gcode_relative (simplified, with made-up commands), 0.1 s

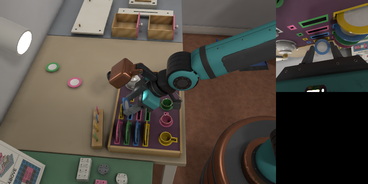R 653 13 72, 67 2 -74, -3 100 0, 51. Camera 560 504 731, 8 -64 -77, -99 -12 0

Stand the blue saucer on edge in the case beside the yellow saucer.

G91 G1 X0.0 Y0.0 Z0.0 A0.0 B0.0 C0.0 S45.0
